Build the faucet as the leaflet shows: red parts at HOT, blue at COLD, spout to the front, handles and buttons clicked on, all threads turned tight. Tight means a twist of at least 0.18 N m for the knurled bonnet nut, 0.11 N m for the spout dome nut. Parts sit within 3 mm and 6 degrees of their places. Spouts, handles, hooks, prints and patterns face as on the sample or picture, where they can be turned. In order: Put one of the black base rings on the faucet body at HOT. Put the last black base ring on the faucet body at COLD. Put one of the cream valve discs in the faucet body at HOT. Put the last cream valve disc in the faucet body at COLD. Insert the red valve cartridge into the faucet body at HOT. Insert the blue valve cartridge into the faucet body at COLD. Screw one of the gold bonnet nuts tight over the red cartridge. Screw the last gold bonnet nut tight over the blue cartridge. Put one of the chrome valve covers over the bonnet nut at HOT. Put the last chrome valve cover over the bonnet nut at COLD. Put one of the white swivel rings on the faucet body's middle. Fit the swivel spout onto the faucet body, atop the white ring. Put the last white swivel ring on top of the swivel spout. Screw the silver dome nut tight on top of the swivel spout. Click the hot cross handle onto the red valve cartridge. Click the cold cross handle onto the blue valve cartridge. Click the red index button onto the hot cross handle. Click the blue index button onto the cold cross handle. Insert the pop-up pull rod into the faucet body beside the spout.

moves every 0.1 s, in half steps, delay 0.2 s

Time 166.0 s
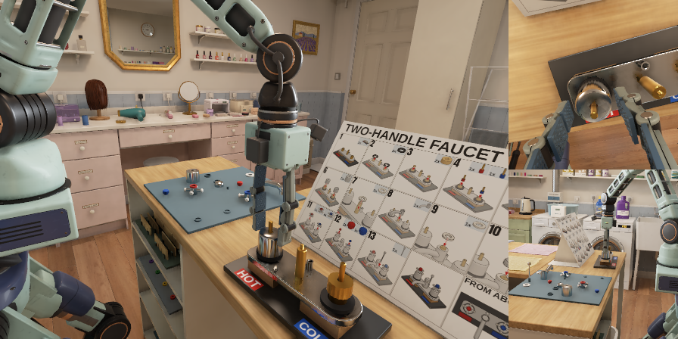C518 R508560367500600500565500424054e435441376

R480456535
R466468564
R455484586
R450500594
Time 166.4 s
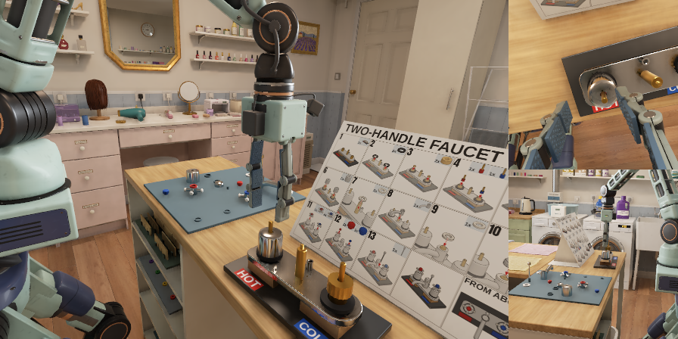C518 R504550374500600500565500424058e427437379

R450508597
R450508597
R451508596
R450510597
